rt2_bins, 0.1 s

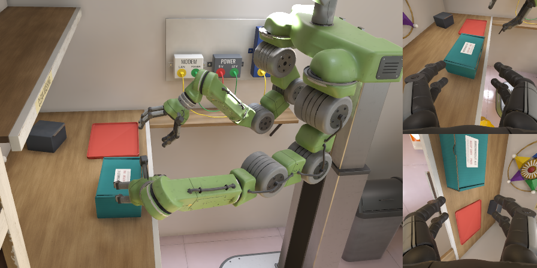R 517 -103 180, 68 -3 -73, 73 -3 68, 90, tips 18 -53 147, 18 53 147, -18 53 146, -18 -53 147. L 576 192 178, 19 -83 -52, -98 -21 -2, 90, tips 18 53 147, 18 -53 147, -18 -53 147, -18 52 147. Base. Camera 577 1055 851, -17 -85 -50, -99 16 5

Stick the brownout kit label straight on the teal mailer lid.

1 128 128 128 128 128 128 72 128 128 128 128 128 128 128 128 128 128 128 128 128 128 128 128 128 128 73 128 128 128 128 128 128 128 128 128 128 128 128 128 128 128
